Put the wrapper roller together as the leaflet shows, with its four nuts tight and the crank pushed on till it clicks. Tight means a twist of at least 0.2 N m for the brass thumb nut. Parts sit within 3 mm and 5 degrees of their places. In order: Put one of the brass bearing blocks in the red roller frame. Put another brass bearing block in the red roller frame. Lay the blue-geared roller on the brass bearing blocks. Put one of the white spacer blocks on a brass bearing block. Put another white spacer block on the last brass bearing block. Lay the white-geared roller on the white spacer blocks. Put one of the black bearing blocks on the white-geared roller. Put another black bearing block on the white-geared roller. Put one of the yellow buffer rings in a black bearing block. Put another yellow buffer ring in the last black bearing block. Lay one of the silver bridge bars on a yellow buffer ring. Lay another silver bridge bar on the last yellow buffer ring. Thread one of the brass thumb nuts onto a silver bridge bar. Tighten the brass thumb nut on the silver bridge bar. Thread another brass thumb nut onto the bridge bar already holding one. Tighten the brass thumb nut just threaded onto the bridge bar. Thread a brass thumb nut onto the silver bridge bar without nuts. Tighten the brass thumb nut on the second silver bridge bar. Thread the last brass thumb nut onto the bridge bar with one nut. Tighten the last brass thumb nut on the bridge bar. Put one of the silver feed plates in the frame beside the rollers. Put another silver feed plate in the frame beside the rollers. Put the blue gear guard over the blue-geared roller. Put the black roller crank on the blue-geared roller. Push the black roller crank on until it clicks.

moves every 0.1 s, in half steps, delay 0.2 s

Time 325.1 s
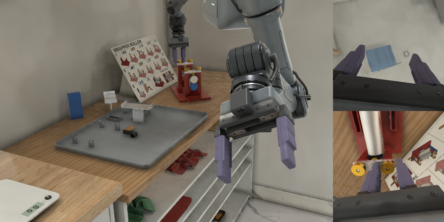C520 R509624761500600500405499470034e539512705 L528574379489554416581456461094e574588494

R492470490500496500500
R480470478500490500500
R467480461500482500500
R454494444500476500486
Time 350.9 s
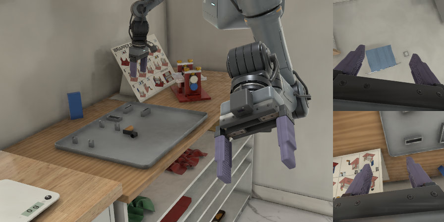C520 R454621693489599511447504416072e517511704 L529574379489554416581456461094e574588494

R403506458503524505500
R404508460503524505500
R402506459503526505500
R400504459503526505500e418526442
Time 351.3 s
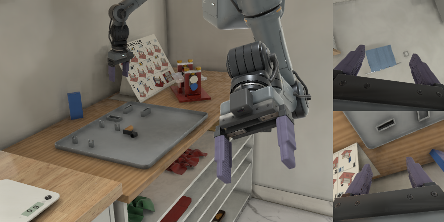C520 R432623684488598516431503428072e493512695 L529574379489554416581456461094e574588494

R402506459503524505500e422534435
R404508460505524505500e427538428
R403504458505524507500e431544420
R412506461503522505500e438544416
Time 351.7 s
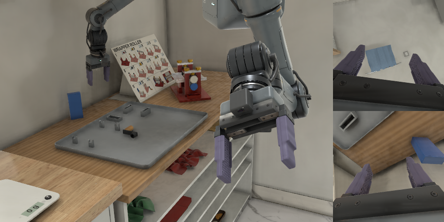C520 R407624674488597521417502445072e475519680 L529574379489554416581456461094e574588494

R425506468503520505500e444536415
R447504479503514505500e466526438
R468500487502508502500e478518457
R486500497e492510480
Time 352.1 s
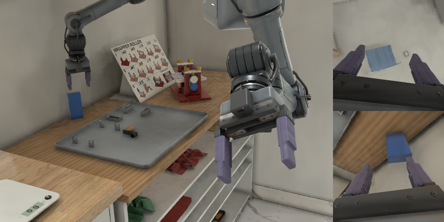C520 R391626666489596524409500458072e464527663 L528573379489554416581456461094e574588494

hold
hold
hold
R498508500502502500500
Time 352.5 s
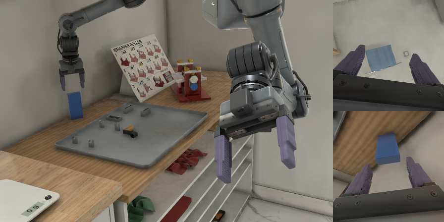C520 R389626666489596525409500459072e463528660 L529574379489554416581456461094e574588494

R498518500
R500532498e503526486
R500538500500502502500e505534487
R502534502e501528486
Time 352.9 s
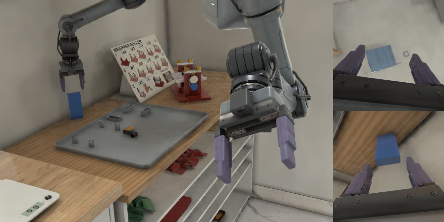C520 R389628666489596526408500460072e462532657 L528574379489554416581456461094e574588494

R500522500500500500500e500518488
R500512500
hold
hold
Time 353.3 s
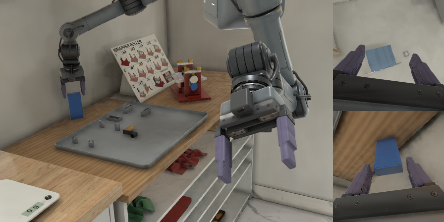C520 R389635666489596525408500461072e462536655 L528574379489554416581456461094e574588494

R500500500500500500460
R500500500500500500460
R500500500500500500460
hold
R500500500500500500460
R500500500500500500460
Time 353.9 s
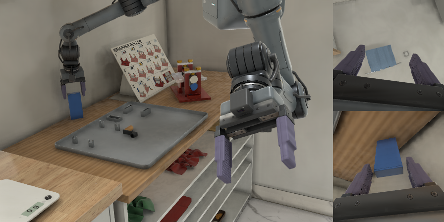C520 R389635666489596526408500461061e462536655 L528574379489554416581456461094e574588494

R500500500500500500490
R500500500500500500490
R500500500500500500490
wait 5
R502488498500498500500
R504474499500494500500e512494529
R510458502500490500500
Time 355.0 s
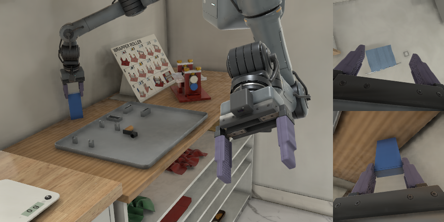C520 R389634665489596525408500460056e463536656 L529574379489554416581456461094e574588494

R522452504500486500500
R540462514500482500500
R560478527500478500500
R578490537498474500500
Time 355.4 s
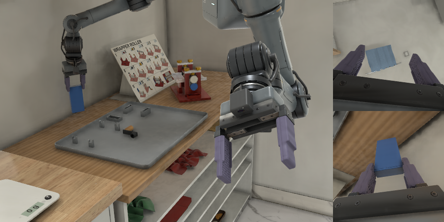C520 R394625667486596525413500451056e470532669 L528574379489554416581456461094e574588494

R592494541498470500500
R597494542500470498500
R597494542500472498500
R598496539498480500500
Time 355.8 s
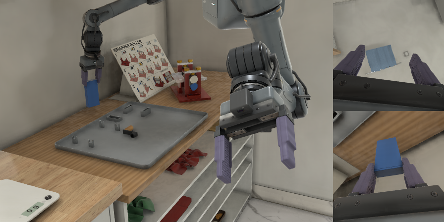C520 R416623677481596521427500431056e488527689 L528574379489554416581456461094e573588494

R603498535498488500500
R604498532
R603498527500502500500
R605500524500508500500
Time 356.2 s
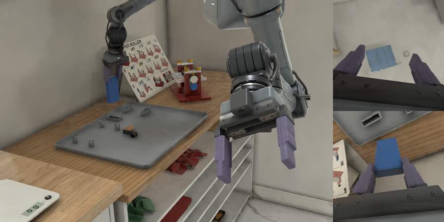C520 R439622684479596519433500426056e508519701 L528574379489554416581456461094e573588494

R608502522498512500500
R608500522498516500500
R606500522500516500500e567456510
R607500524500518498500e568462506
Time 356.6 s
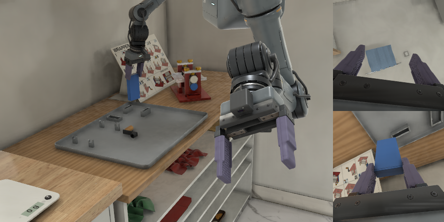C520 R460622689480596520427499432056e524508705 L528574379489554416581456461094e574588494

R605500524500520500500
R607502526500522500500
R609504526500526500500
R607500528500528500500
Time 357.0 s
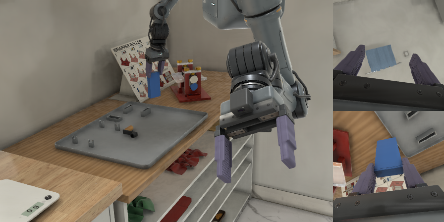C520 R487622695485596523416500446056e539499705 L528574379489554416581456461094e574588494

R606500530498530500500e549462488
R606502530498530500500e548466485
R602502529500530500500e540466486
R590502527500526498500e535476487
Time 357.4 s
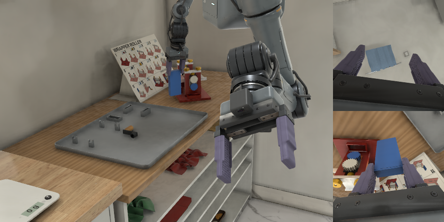C520 R511623701490596526406500467056e550490703 L529574379489554416581456461094e574588494

R576504526500522498500e524482491
R549512530500516500500
R525518538500508500500
R507518534
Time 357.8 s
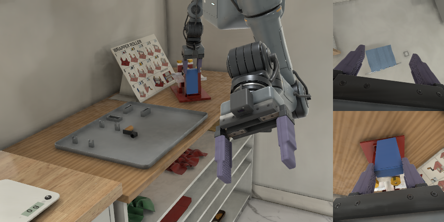C520 R525625708495596527402500481056e555486701 L529574379489554416581456461094e574588494

R501514527
R499508514
hold
hold
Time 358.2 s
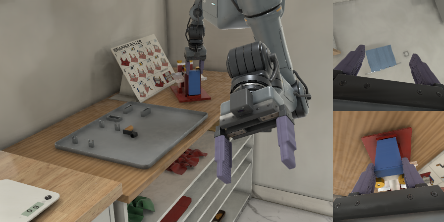C520 R525627713495596527402500481056e553488701 L528574379489554416581456461094e574588494

R498504502502502500500
R497508504
R500512502
R502514502
R500516502
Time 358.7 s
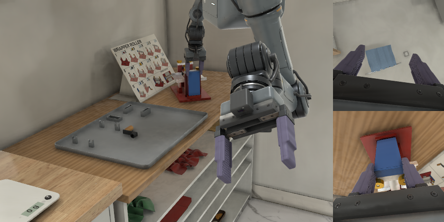C520 R525629713495596528402500482056e552489702 L528574379489554416581456461094e574588494

R500512500
R500506500
hold
hold
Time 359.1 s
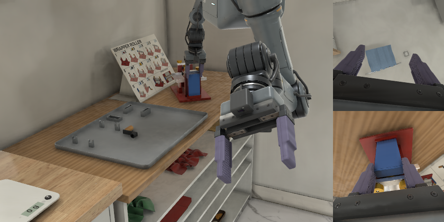C520 R525632713495596528402500482056e550491703 L528574379489554416581456461094e574588494

R500500500500500500514
R500500500500500500510
hold
hold
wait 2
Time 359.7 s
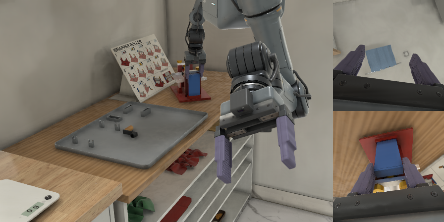C520 R525632713495596528402500482069e550491703 L528574379489554416581456461094e574588494

hold
hold
R500492500
R500480498
R501460496
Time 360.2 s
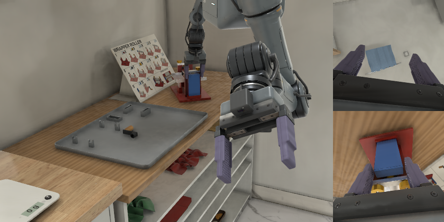C520 R525631713495596528402500482066e550491703 L528574379489554416581456461094e574588494

R501444494
R501438494
R501440494
R501456496
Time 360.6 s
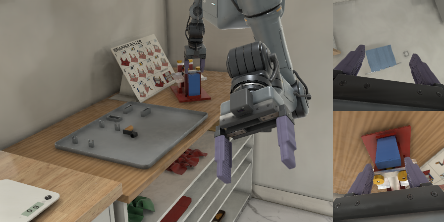C520 R525620712495596528402500482066e557482699 L528574379489554416581456461094e574588494

R500474498
R498488500
hold
R500500500
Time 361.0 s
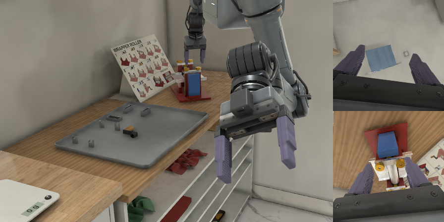C520 R525613711495596528402500482066e561477696 L528574379489554416581456461094e574588494

hold
B501500499
B507496494
B518490483
B530483471
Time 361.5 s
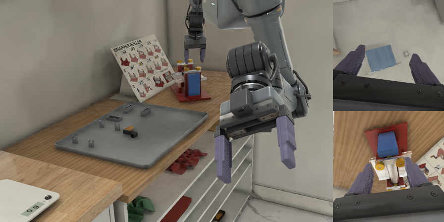C520 R526613711495596528402500482066e560477696 L528574379489554416581456461094e572588494

B541477462
B548473456
B550472453
B549472454
